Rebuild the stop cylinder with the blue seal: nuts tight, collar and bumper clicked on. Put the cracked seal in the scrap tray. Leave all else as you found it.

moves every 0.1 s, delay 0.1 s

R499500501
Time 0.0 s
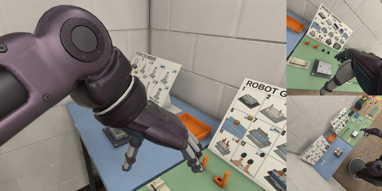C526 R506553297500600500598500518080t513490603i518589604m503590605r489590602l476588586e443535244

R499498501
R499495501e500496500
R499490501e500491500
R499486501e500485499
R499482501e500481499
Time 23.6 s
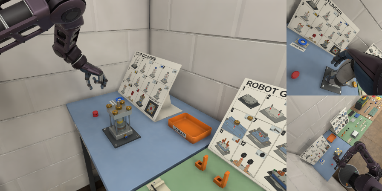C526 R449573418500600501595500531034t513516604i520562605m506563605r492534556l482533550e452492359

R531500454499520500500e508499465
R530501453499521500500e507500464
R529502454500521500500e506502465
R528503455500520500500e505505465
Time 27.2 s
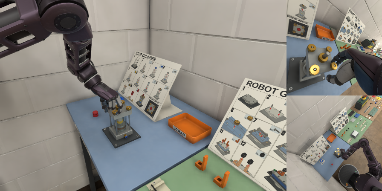C526 R469585390500600500598500479034t512519604i520563605m503568606r492534555l482533551e458497347

R524499485i500500501e503501479
R510500478m500499500e501497481
R497499478
R490500479t494503500m500501500
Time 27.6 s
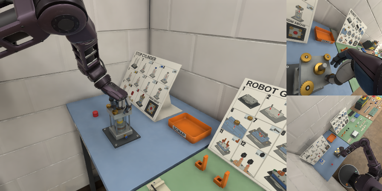C526 R477585389500600501598501480031t518516605i520559606m505559605r492534555l482533551e459497341

R477500486t491505500
R467500496t489509499
R474500512
R490500523t499501500
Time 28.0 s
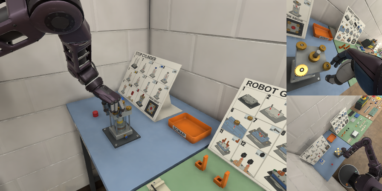C526 R470585383500600501598500480029t513518605i520560606m505560605r492534555l482533551e459496339

R501500528i500497499
R506499529t502499500i501491498e497501520
R517499517i500489498
R528499501m501491499
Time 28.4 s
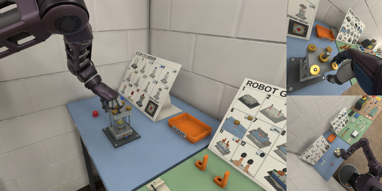C526 R469585390500600500598500479033t512519605i520563606m504568606r492534555l482533551e458497347

R524499485i500500501m501495499
R510499478m500499500
R497500478i500502501
R490500479t494502500i500501500
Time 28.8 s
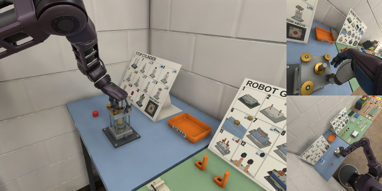C526 R477585389500600501598501480030t518517605i520559605m505559605r492534555l482533551e459498341

R477500485t491504500e498495497
R468500496t489508500
R474500512t495505499
R489500523t499501500
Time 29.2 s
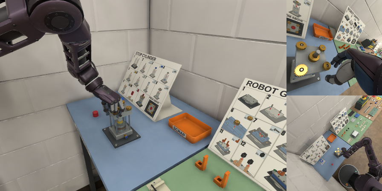C526 R470585383500600501598500480029t513518605i520560606m505560605r492534555l482533551e459496339

R501500528
R504499530i501492499
R501499523i501488499
Rm502490498
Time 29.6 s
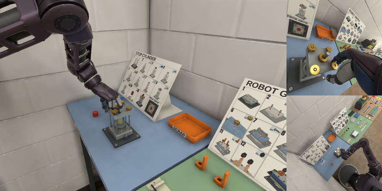C526 R469585390500600500598500479034t512519605i520564606m503569607r492534555l482533551e458497347

Ri501499500m501489498
Rm500490498
Rm499491498
R507499499
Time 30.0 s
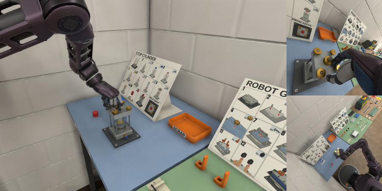C526 R469585393500600500598500479030t512519605i519561605m507563606r492534555l482533551e458498348

R523499493i502498500m499493498
R528499487m499495498e503501480
R517500481i501500500m499501500e501498481
R502499480i499501500m500504501
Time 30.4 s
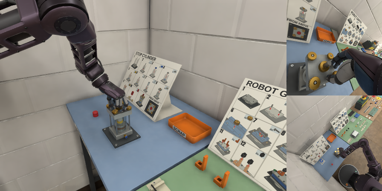C526 R476585391500600500598500480026t512519605i521559605m505555604r492534555l482533551e459498344

R494499479m500505501
R484500482t491505499
R470500489t490507499
R469500503t490509498
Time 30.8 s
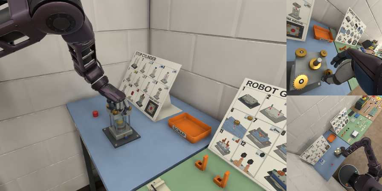C526 R474585385500600500598500480035t518512605i520560605m505560605r492534555l482533551e459497338

R482500518t498502499
R496500526t500499500
R503500530
R511500522t502499501i502489499e499501513
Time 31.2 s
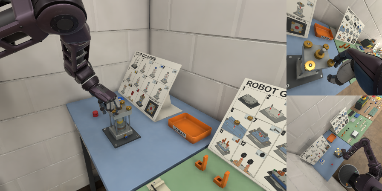C526 R468585387500600500598500479032t511520604i518569606m505560605r492534555l482533551e459497343

R524500509i501490498m501493499e501501497
R528499492i500498500m501491499
R517499481m500498500
R502499477i500502501
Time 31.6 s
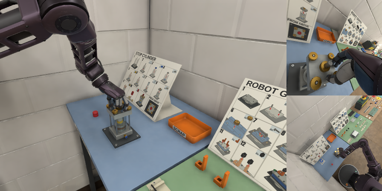C526 R475585392500600500598500480027t513519605i520558605m505560605r492534555l482533551e459498344

R494499478i500501500m500501500
R484500482t491503499
R470500490t490506499
R469500504t490509498e498497517
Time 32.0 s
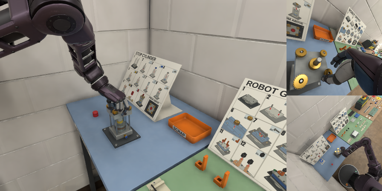C526 R474585384500600500598500480035t518512605i520560605m505560605r492534555l482533551e459497337

R482500518t498502500
R496500526
R503499530t502499501
R511500522i501488499
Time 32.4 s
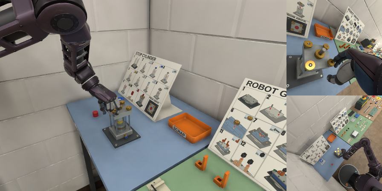C526 R468585387500600500598500479033t511519604i519570606m505560605r492534555l482533551e459497344

R524500508i499491499m501492499
R527500490i500498500m500492499
R517499480m500498500e501498479
R503499478i500502501
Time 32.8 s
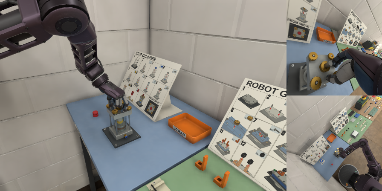C526 R475585391500600500598500480027t512519605i520558605m505560605r492534555l482533551e459499344

R494499478t497501499i500502500m500501500
R484500482t492505499m500501500
R471500492t493510499
R469500507t498506499
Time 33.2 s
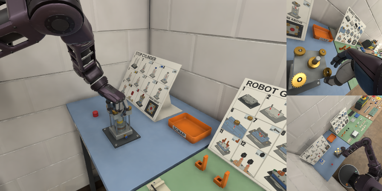C526 R474585384500600500598500480032t513514605i520560605m505560605r492534555l482533551e459497337

R481499519t500501500
R496499525t501499500e497498524
R503500528i501492499e497500523
R511500521t501499500i500488499
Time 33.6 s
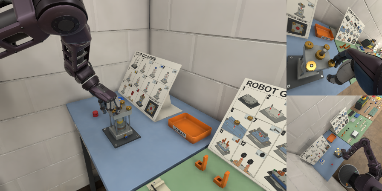C526 R468585387500600500598500479033t512519604i520570606m505561606r492534555l482533551e459497344

R524500507i499491499m501492498
R528500491i500499500m500492498
R517499480m500498499
R503499478i500503500
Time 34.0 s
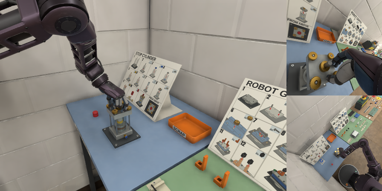C526 R475585391500600500598500480027t512519604i520557605m505560605r492534555l482533551e459498344

R494499478m500501501
R490500484t493507499i500501500
R487500495t493511499
R487500508t498507499e498497515
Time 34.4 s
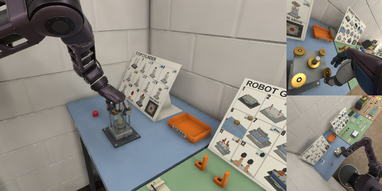C526 R475585384500600500598500480033t513514605i520560605m505560605r492534555l482533551e459498336

R492499515t500501500
R497499514
hold
Rt501499500
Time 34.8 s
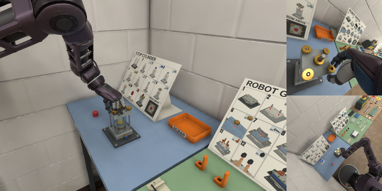C526 R472585387500600500598500480028t512520604i520560605m505560606r492534555l482533551e459497341

hold
hold
Rt500504500i500496500m500494499
hold
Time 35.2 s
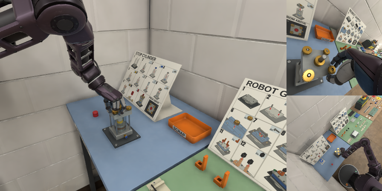C526 R472585387500600500598500480028t512519604i520560605m505560606r492534555l482533551e459497341

Rt500504500i500496500m500495500
Rt500504500i500496500m500496500
Ri500496500m500496500
Rt500503500i500496500m500495500
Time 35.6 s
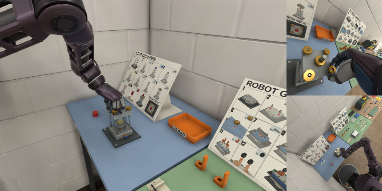C526 R472585388500600500598500480019t513523604i520556605m505554605r492534555l482533551e459497341

Rt500498500i500496500m501500500
Ri500496500m500501500
Rt500504499i499499500m500497499
Rt501512497i499496498m499493497r500500499l501500498
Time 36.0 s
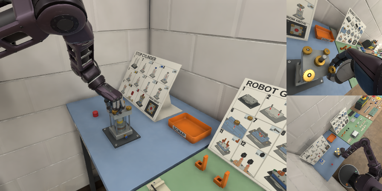C526 R472585387500600500598500480018t512522605i521552605m506553606r492534555l482533551e459497341

R498499501500499500500t501513497r500500497
R499498501499492499500t501513496i499495498m500493497
R499497501499485499500t501513496i499494498l501500498
R499497501500481500500t501513496m500492497r500500498l501500498
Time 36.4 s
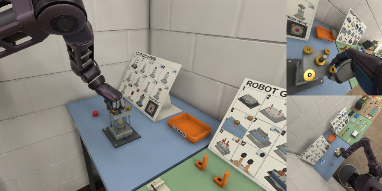C526 R472585388500600500599500483014t513525604i520552605m505552605r492534553l482533549e459497341

R499497501500480500500r500500498e502502477
R499497500500479500500t501514496r500500498l500500498e502507475
R499497500500480500500r500500498l500500498e503512471
R499497500500482500500t501515496r500500498e502513472
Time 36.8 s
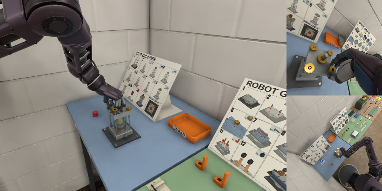C526 R472584388500600499599500510014t513525604i520551605m505552605r492534551l483533547e460498333

R499497500500485500500i499494498r500500498l500500498e502514474
R498497501500491500500m500491496r500501498
R498497501t501516495i498493498l500501499e501507490
R499495501e500505492
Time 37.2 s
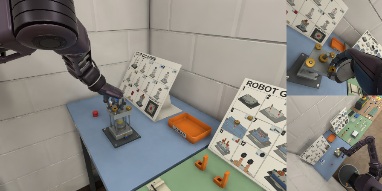C526 R472583388500600499595500531014t513525604i520551605m505552605r492534549l482533544e460502324

R499495500500500500500r499501499e500505492
R499496500t501517494l500501499
hold
hold
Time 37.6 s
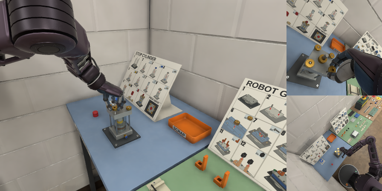C526 R472581388500600499595500531014t513525604i519551605m506552605r491535548l482534544e460504322

R497487503t500516495r500501499l500501500
R493477507t500514496i499494498
R479476519500499500500t500513496m499492497
R465485531500498500500t500512496i500495498e499485537
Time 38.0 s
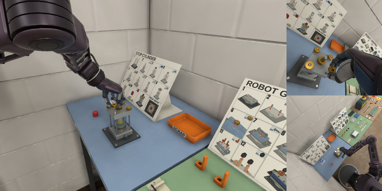C526 R471577389500600500595500531014t513525604i519551605m506552605r491536547l482535543e460502322

R457494540500497500500m500493497e499487551
R455501543500497500500e494485561
R457513540i499496499e492494564
R462526535501498501500e488500564
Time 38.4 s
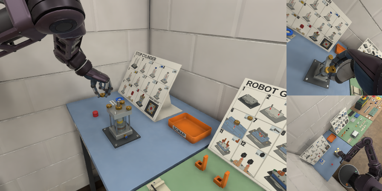C526 R456574402500600500594500534014t512525604i520551605m505552605r491536547l482535543e458496340

R473542524e493518553
R484552514e500536538
R493559506500499500500e506552525
R497560502t501511497m499492497
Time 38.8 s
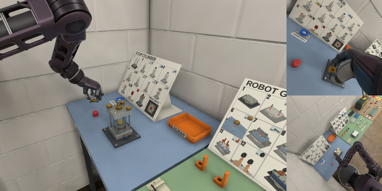C526 R445588413500600500593500536014t512525604i520552605m506552605r491536547l482535543e455502362

R499557500
R499551499
R499539499
R499525500e502530495
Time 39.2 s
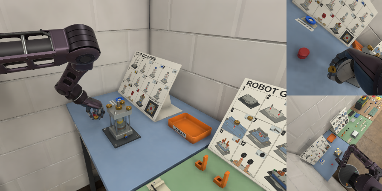C526 R444611413500600500593501537014t512525604i520552605m505552605r491536547l482535543e457522367

R500512500
R500504499
hold
hold
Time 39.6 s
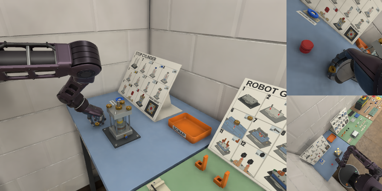C526 R445618413500600500593500537014t512525604i520552605m505552605r491536547l482535543e457530366

hold
Rt500506499i500498500m500496499
Rt500499500i500499500m500499500
Rt500498500i500502500m500502500
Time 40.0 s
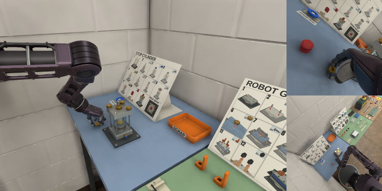C526 R444618413500600500593500537014t512525604i520552605m505552605r491536547l482535543e457530366

Rt500496500i500505500m500505500
Rt500495500i500508500m500509500r500500501l500500501
Rr500498505l501498504
Rt501498500r500499504l500499503
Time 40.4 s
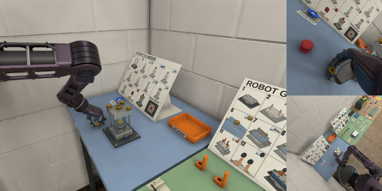C526 R445618413500600500593500537023t512520604i520556605m505556606r491536547l481535543e458530366

Rr500498504l501498504
Rm500501499r500500504l500499503
Rl501499503
R499494501m500499500
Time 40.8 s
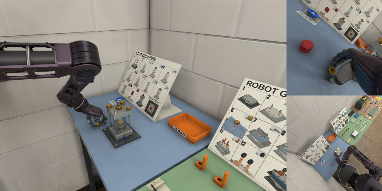C526 R445618413500600500593500537029t513518604i520560605m505561605r492534552l482533548e458530366

R499482501r500500502
R499467500l500500501
R499453500e502460493
R499444500e496444497
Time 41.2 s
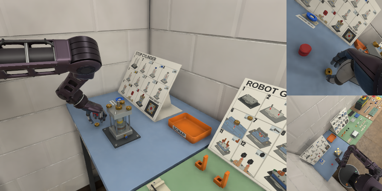C526 R445611413500600500593500536029t513518604i520560605m505560605r492534555l482533550e458526365

R499440501e491439497
R502441500499502500500e488439492
R509442498499505500500e486442486
R520450495498510500500e488453481
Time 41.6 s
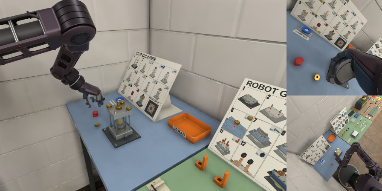C526 R445589413500600500593500536029t513518604i520560605m505560605r492534555l482533550e456504362

R532463492497515500500e493471480
R540478490496518500500e498488484
R544489489496520499500e502497490
R543498489496520499500e504504495
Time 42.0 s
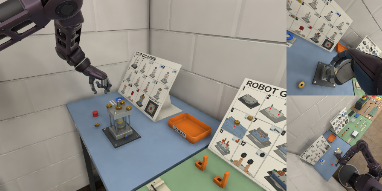C526 R456573410500600497598501518029t513518604i520560605m505560605r492534555l482533550e453490355

R542503489496520499500e505508499
R534510491497516499500
R523517494498510499500
R510518497499505499500
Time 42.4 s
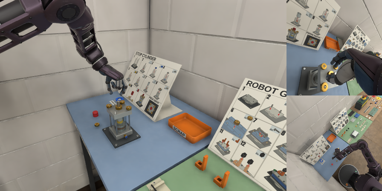C526 R473574406499600492600501492029t513518604i520560605m505560605r492534555l482533550e455493354

R503510500
hold
hold
R498499500
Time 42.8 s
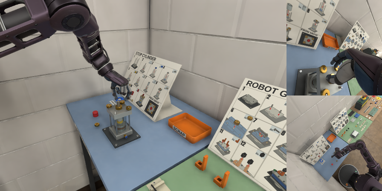C526 R476579405499600492599500488029t513518604i520560605m505560605r492534555l482533550e456497355

R498500500
R498505500
R498510500
R498513500
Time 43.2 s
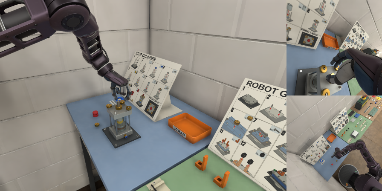C526 R476580405499600492599500488029t513518604i520560605m505560605r492534555l482533550e456497355

R497512500
R488507499
R480502499e496497507
R483500508
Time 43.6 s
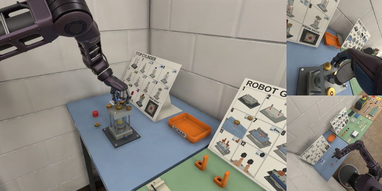C526 R475584404499600492599500488029t513518604i520560605m505560605r492534555l482533550e457500357

R491501519499499500500i499497500
R497502527
R502502529i501489499
R516501518i500485498
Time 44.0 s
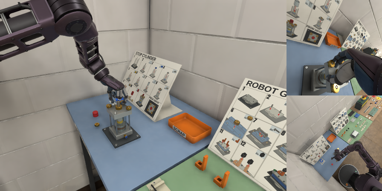C526 R472585408500600490599499487035t513518604i519571606m504562606r492534555l482533550e455501362

R529501504i500490498m502490498
R526499488i500499500m501492498
R512497479i500503501m501498500
R499497477i500504501m500501500e503491483
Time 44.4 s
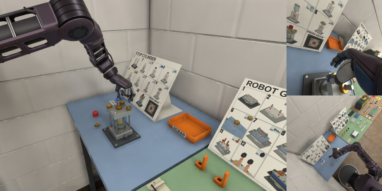C526 R480585412499600490599500488026t513518604i520556604m505559605r492534555l482533550e456503361

R493497478t494503499e502491485
R479498484e499491493
R468499494t491509499e496493504
R473501510t497504500e495498514
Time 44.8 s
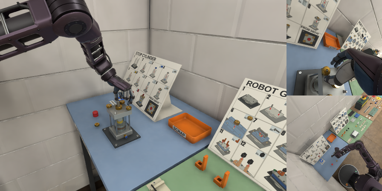C526 R478584404499600491599500488031t514516604i520560605m505560605r492534555l482533550e457500356

R488501521t500501500e495503519
R498502528t502499500
R503502529i501493499
R516501518i501488499m501498500
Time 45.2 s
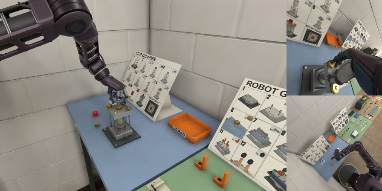C526 R472585408500600491599499487033t512519604i519569606m504562605r492534555l482533550e455500362

R527500503m501491499
R524498488i501499500m501494499
R511498480i500502500m500499499
R500497478m500501500
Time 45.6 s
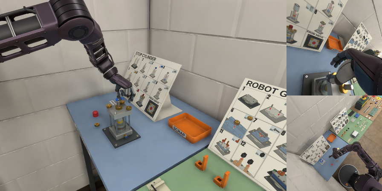C526 R480585411499600490599500489027t513518604i520558605m505559605r492534555l482533550e456503361

R493497478t494503500e502492485
R479498484t491506500e499490492
R468499494t490510499e495492506
R473501510t498504500
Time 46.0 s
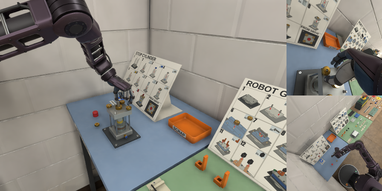C526 R478584404499600491599500488031t514516605i520560605m505560605r492534555l482533550e457500356

R488501521t500501500
R498502527t502499500
R503502529i502492500
R516501518t501499500i501488499
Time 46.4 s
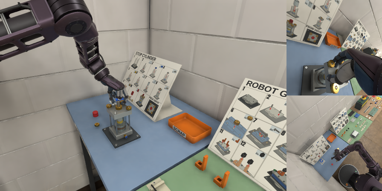C526 R472585408500600491599499487033t512520604i519570606m504562606r492534555l482533550e455501362

R528500504i500492499m501491498
R525498488i500499500m501494499
R511498479i500502500m500499500e505495483
R499497478e503491483
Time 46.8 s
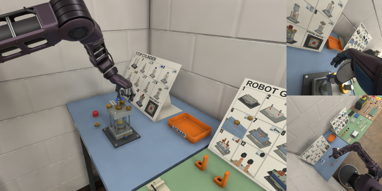C526 R480585412499600490599500488027t513518604i520558605m505559605r492534555l482533550e456503361

R493498478t494503499m500501500e502491485
R480499484t491506499e499492493
R468499494t490509499
R473500510t497503500
